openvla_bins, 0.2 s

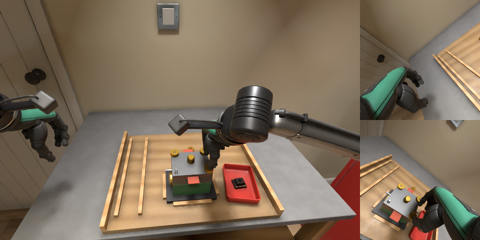R 73 94 445, -2 82 57, -10 -57 82, 18, tips 15 24 124, 15 70 126, 6 44 74, -10 40 66, -22 39 59. L -295 68 421, -1 82 57, 10 57 -82, 35, tips 15 -22 125, 24 -72 126, 7 -72 126, -10 -41 66, -21 -39 59. Base. Camera 485, 1 -82 -57

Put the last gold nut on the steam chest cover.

123 111 148 128 128 128 56 128 128 128 128 128 128 128 128 128 128 128 128 128 128 128 128 128 128 128 128 128 93 128 128 128 128 128 128 128 128 128 128 128 128 128 128 128 128 128 128
